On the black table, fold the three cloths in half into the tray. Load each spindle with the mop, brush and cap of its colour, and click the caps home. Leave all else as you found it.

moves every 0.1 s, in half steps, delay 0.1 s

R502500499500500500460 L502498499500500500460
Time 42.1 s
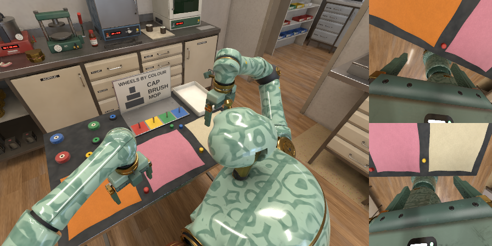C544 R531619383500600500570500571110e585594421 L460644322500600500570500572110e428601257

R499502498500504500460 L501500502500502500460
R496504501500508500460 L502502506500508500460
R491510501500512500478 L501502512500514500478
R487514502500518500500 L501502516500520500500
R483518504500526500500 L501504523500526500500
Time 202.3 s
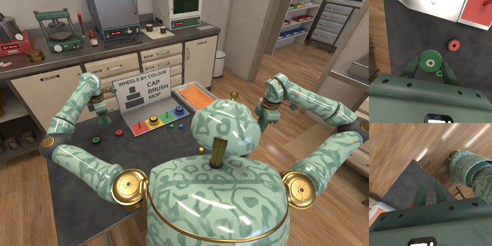C544 R583644393500600500501500400022e644610359 L407658416499600501555501416055e390626348

L594490475
L594490478
L593492491e516476523
L594494507e526478543
L590496526e537480555
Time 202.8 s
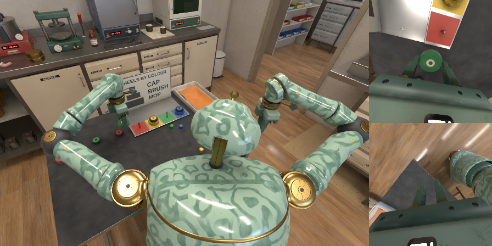C544 R583644393500600501501501400022e644610359 L432656412500600500555500416055e394621354

L584500542e545486564
L580496547
L580502550
L579500553
L581498552
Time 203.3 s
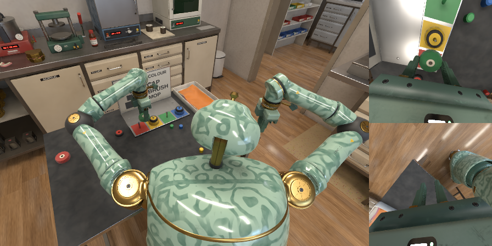C544 R583644393500600500501500400022e644610359 L455656426500600499555499416055e409617372

L578498551
L577500550
L568500543
L553500536
L538504525
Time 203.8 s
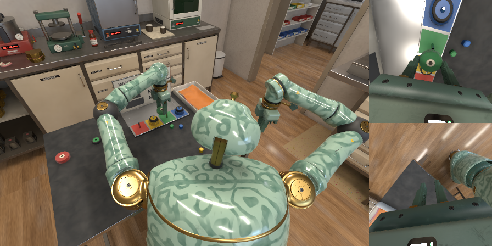C544 R583644393500600500501500400022e644610359 L474656438500600499555499416055e428616384

L522508514
L510508508
L504506502
hold
L499500498
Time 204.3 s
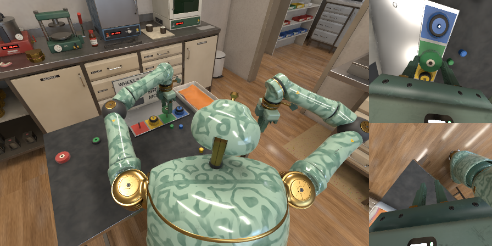C544 R583644393500600500501500400022e644610359 L478658440500600500555500416055e432617386

hold
L499500498
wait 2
L498500497
hold
L496500498
L498500497
hold
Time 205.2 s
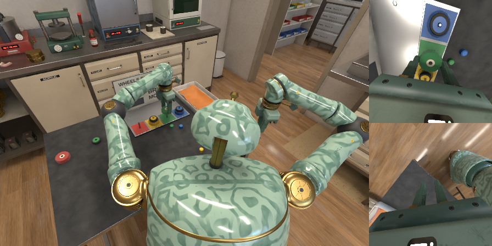C544 R583644393500600500501500400022e644610359 L477658440500600500555500416055e431617385

hold
L499502498
L499506498
L500508500
L500508500
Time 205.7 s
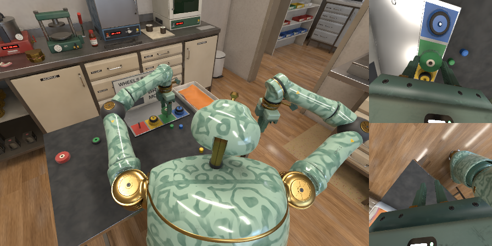C544 R583644393500600500501500400022e644610359 L477659440500600500555500416055e430618386

L501508497
L501508497
L500508500
L500510500
L501510497
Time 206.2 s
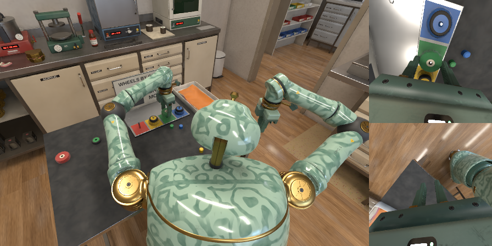C544 R583644393500600500501500400022e644610359 L477662440500600500555500416055e430620386

L501508497
L499508498
L500508500
L500508500
L499508498
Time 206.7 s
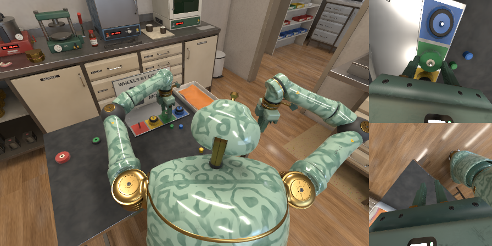C544 R583644393500600500501500400022e644610359 L477665440500600500555500416055e430622386

L499510498
L502510499
L502508499
L499508498
L499506498
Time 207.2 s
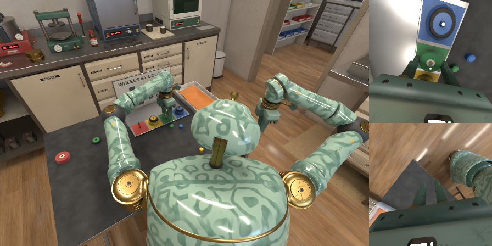C544 R583644393500600500501500400022e644610359 L477668440500600500555500416055e429624386

hold
hold
L499500498500500500511
hold
hold
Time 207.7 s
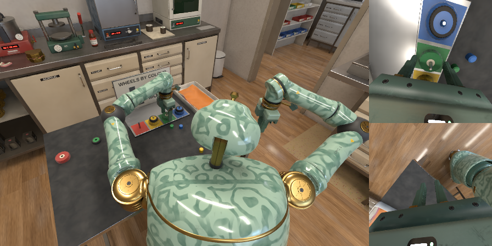C544 R583644393500600500501500400022e644610359 L477668440500600500555500416066e429624386

L502498499
L502492499
L500478500
L494464494
L484454487
L464460476
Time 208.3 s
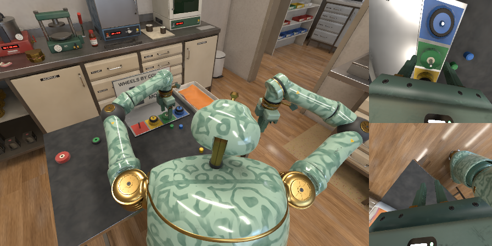C544 R583644393500600500501500400022e644610359 L476663439500600500555500416066e428620385

L440478461
L424492452
L419498448
L419498448
L421498447
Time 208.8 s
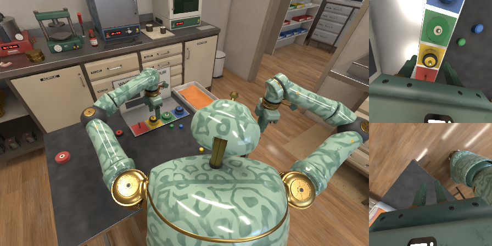C544 R583644393500600500501500400022e644610359 L458659428500600501555500416066e409619372

L421500447
L419500448
L419500448
L419500451
L417502455
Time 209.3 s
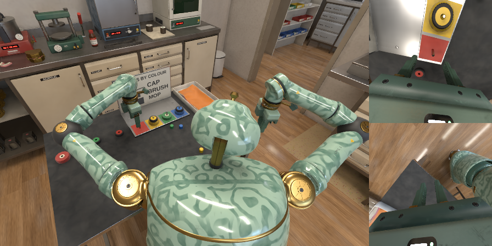C544 R583644393500600500501500400022e644610359 L436659414500600501555500416066e394622354

L416502458
L415504460
L413506464
L412508465498500501500
L412508465
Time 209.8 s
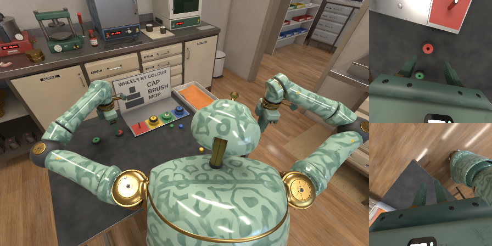C544 R583644393500600500501500400022e644610359 L412660404500600501555500416066e386627337

L421512469
L437524475
L458536485
L480542492
L495538496
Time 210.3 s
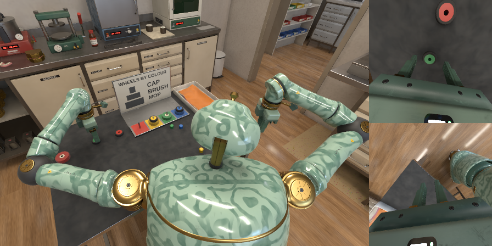C544 R583644393500600500501500400022e644610359 L394667397500600500555500416066e384631327

L501530497
L499518498
L500506500
L502500499
hold
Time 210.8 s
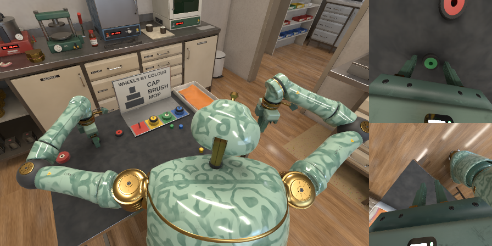C544 R583644393500600500501500400022e644610359 L394673397500600500555500416066e384632326

hold
L500498500500500500493
hold
hold
L502500499500500500493
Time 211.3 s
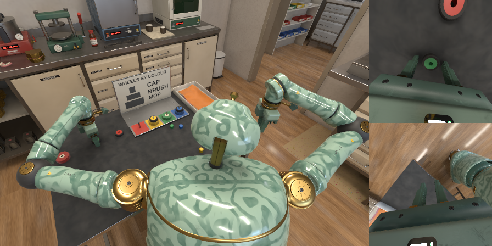C544 R583644393500600500501500400022e644610359 L394673397500600500555500416059e384632326

hold
L499498498500500500493
L499498498
L500498500500500500493
hold
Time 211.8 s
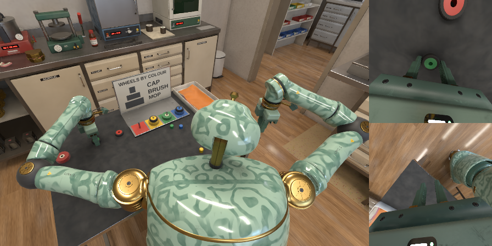C544 R583644393500600500501500400022e644610359 L394673397500600500555500416042e384632327

L501500497500500500493
L501500497
L499500498500500500493
L500500500
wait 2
L500486500
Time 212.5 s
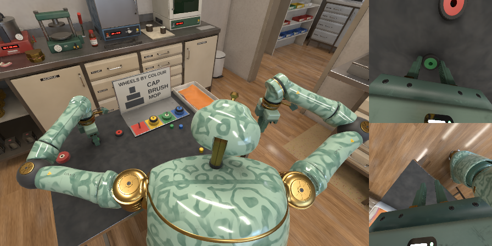C544 R583644393500600500501500400022e644610359 L394673397500600500555500416042e384632327

L500470500
L504454499
L515444504
L542450515
L567462525500500500500
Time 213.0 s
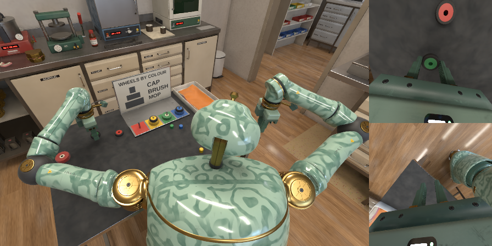C544 R583644393500600500501500400022e644610359 L399661399500600500555500416042e384629331

L582474529
L587484528
L588488530
L589488532
L588490535
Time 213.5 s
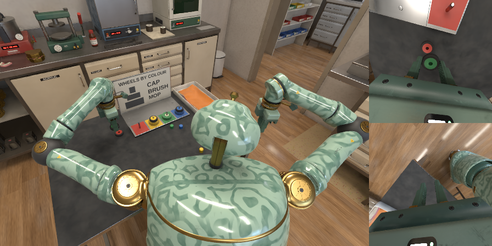C544 R583644393500600500501500400022e644610359 L423657407499600500555500416042e390624347

L585492540
L581494545
L580498547
L580500550
L578498551
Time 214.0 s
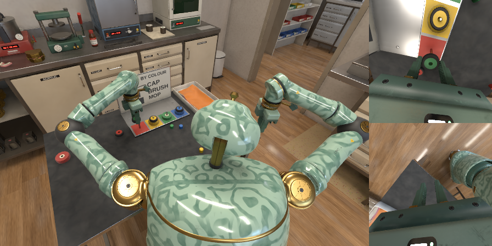C544 R583644393500600500501500400022e644610359 L446656420500600499555500416042e402620365

L578498551
L580500550
L580500550
L575500551
L566498545
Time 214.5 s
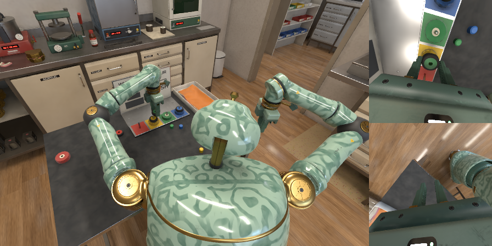C544 R583644393500600500501500400022e644610359 L468656434500600499555499416042e422618381

L552498535
L537504523
L522508514
L510508508
L504506502
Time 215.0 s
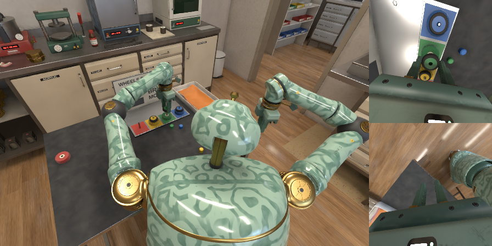C544 R583644393500600500501500400022e644610359 L477657440500600499555500416042e432618386

hold
L499500498
hold
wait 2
L496500498
L496502498
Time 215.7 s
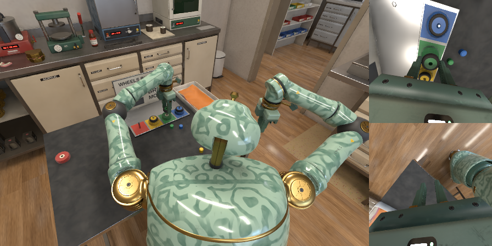C544 R583644393500600500501500400022e644610359 L477658440500600500555500416042e431619386

L496504498
L499506498
L501506497
L501506497
L499508498
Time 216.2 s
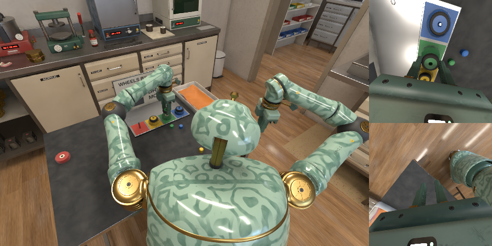C544 R583644393500600500501500400022e644610359 L477660440500600500555500416042e431620386

L500508500
L500508500
L499508498
L501508497
L502510499
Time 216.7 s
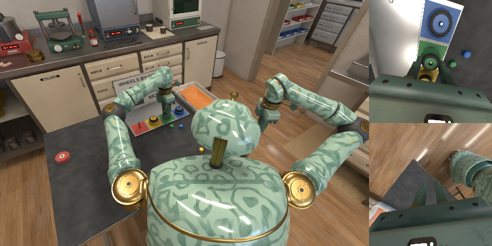C544 R583644393500600500501500400022e644610359 L477662440500600500555500416042e430622386

L500510500
L499508498
L499508498
L501508497
hold
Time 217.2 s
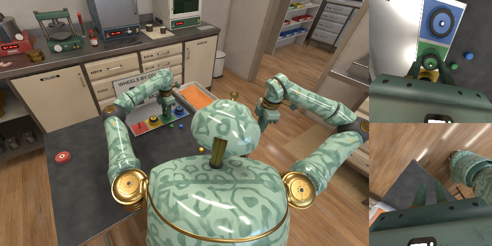C544 R583644393500600500501500400022e644610359 L477665440500600500555500416042e430623386

L500500500
hold
hold
L499500498500500500534
hold
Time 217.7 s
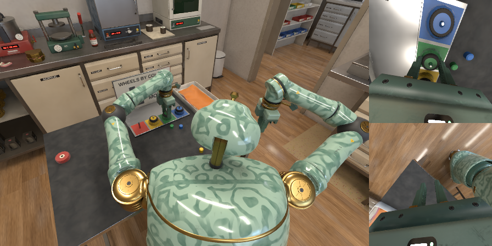C544 R583644393500600500501500400022e644610359 L477666440500600500555500416044e430623386

hold
hold
L501496497
L499484498
L495472496
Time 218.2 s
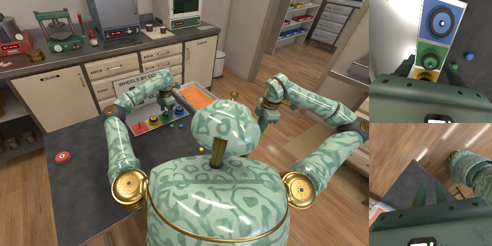C544 R583644393500600500501500400022e644610359 L477664440500600499555499416076e430623386

L481468486
L460470474
L438482462
L424496452500500500500
L419502448
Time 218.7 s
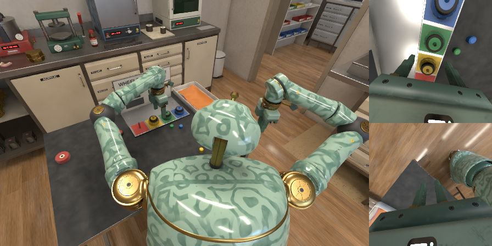C544 R583644393500600500501500400022e644610359 L464659432500600500555500416076e417620378

L418502447
L419500448
L419502448
L418502447
L418502447
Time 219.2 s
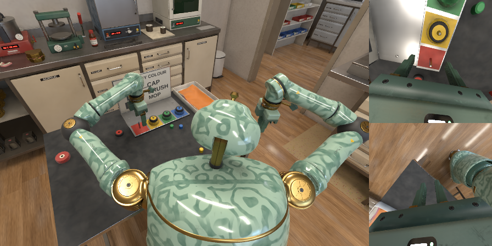C544 R583644393500600500501500400022e644610359 L441660418500600501555500416076e399622361

L419502448
L418502447
L419500448
L419500448
L419502448
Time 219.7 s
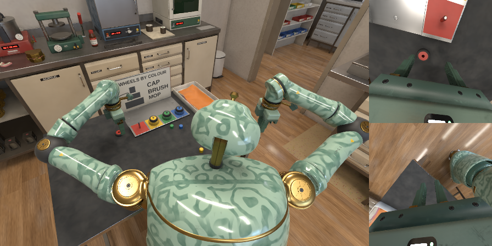C544 R583644393500600500501500400022e644610359 L419660404500600501555500416076e388626341

L419502448
L419502448
L419502448
L419502448
L419502448
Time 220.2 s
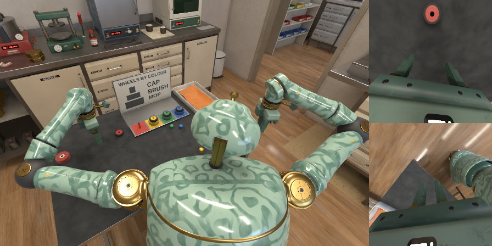C544 R583644393500600500501500400022e644610359 L396661390500600501555500416076e383631323

L419500448
L420500450
L419502448
L422504449
L435514457
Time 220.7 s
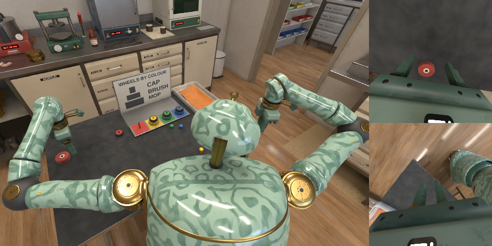C544 R583644393500600500501500400022e644610359 L374662376500600501555500416076e383634309

L449528467
L471538481500500500500
L490542492
L499536498
L500524500
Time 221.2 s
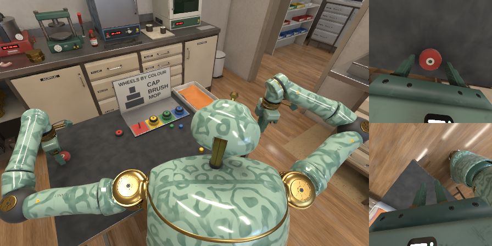C544 R583644393500600500501500400022e644610359 L366672371500600500555500416076e384637303

L502512499
hold
hold
hold
L500498500500500500493
hold
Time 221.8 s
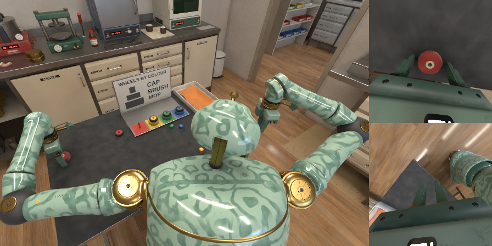C544 R583644393500600500501500400022e644610359 L366673371500600500555500416075e384637303

L500500500500500500493
hold
L499498498500500500493
hold
L502500499500500500493
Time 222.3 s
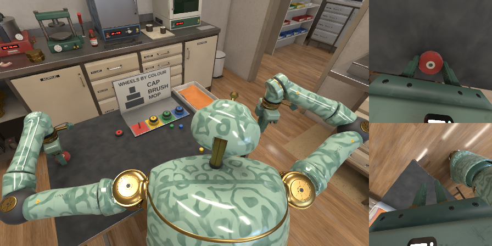C544 R583644393500600500501500400022e644610359 L366673371500600500555500416056e384637303

L502500499
L500498500500500500493
hold
hold
L501500497
hold
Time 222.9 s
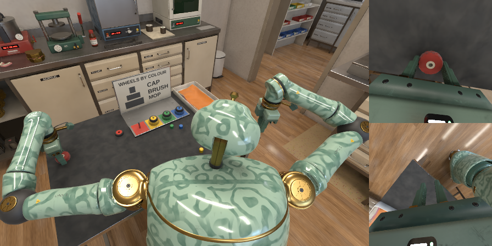C544 R583644393500600500501500400022e644610359 L366673371500600500555500416055e384637303

L500492500
L500478500
L503464501
L505450504
L522448514
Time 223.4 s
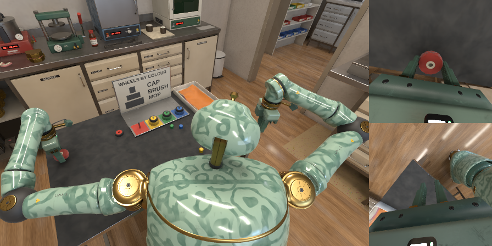C544 R583644393500600500501500400022e644610359 L367666372500600500555500416055e383635305

L548460528
L566472540
L575484546
L577494547
L579496546
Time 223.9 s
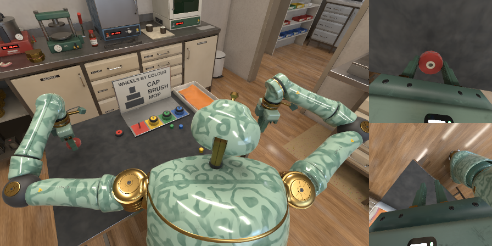C544 R583644393500600500501500400022e644610359 L384659383500600500555500416055e383632315

L577494547
L577494547
L577494547e507490560
L577494547e510484561
L577492547
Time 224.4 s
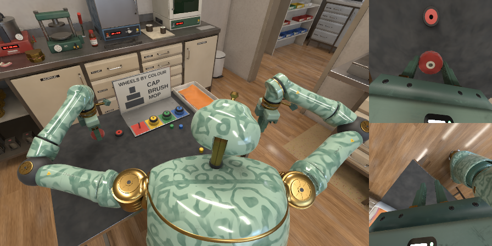C544 R583644393500600500501500400022e644610359 L406658396500600500555500416055e385629332

L577494547
L577494547
L577494547
L577494547
L577494547
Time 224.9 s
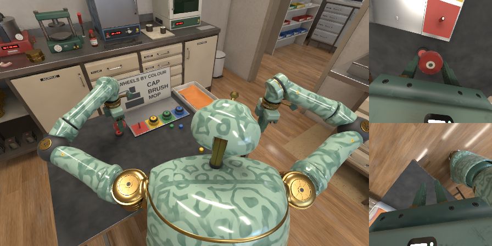C544 R583644393500600500501500400022e644610359 L428657409500600499555499416055e392626351

L571494541
L560494535503500501500
L544498526
L530504516
L516508509
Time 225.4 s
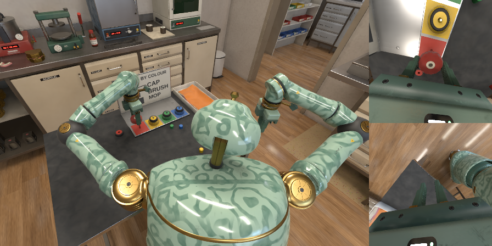C544 R583644393500600500501500400022e644610359 L443657418500600500555500416055e400624363

L505506504
L502504499
hold
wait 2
L499500498
L499502498
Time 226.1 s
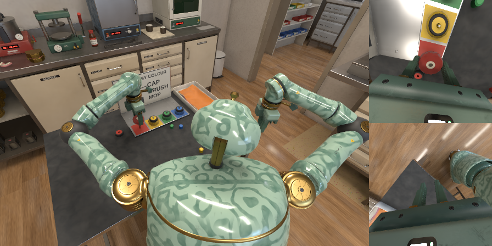C544 R583644393500600500501500400022e644610359 L444658418500600500555500416055e400624364

L499504498
L499506498
L501506497
L501506497
L501508497
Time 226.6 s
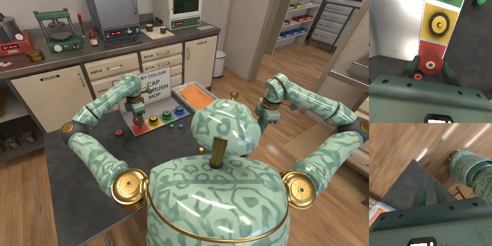C544 R583644393500600500501500400022e644610359 L444660418500600500555500416055e400626364

L500508500
L500508500
L502510499
L501510497
L499508498
